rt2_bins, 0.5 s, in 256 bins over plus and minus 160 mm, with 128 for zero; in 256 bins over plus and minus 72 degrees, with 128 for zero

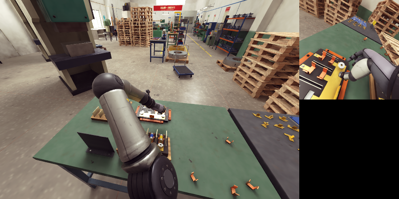R 82 -613 944, -5 -40 -92, -99 13 0, 26, tips 12 13 104, 12 65 106, 6 37 61, -8 34 55. Base. Head -80 38. Camera 65 -88 1456, 14 -78 -62, -98 -17 0

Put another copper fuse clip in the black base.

0 83 208 142 144 125 101 174 128 128 128 128 128 128 128 128 128 128 128 128 128 128 128 128 128
